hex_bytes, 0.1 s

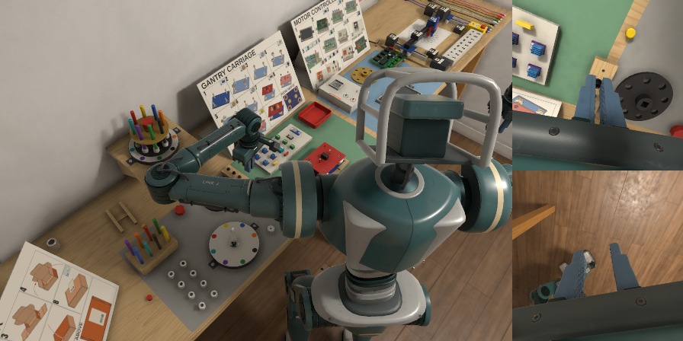R 809 972 956, -1 100 0, 96 1 -27, 30. L -26 1004 814, 0 100 1, -56 1 -83, 7. Base. Camera 1946, 0 78 62, 100 0 0

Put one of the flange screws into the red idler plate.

800800800800800800B928D07207C48027FF77CFF3800800800
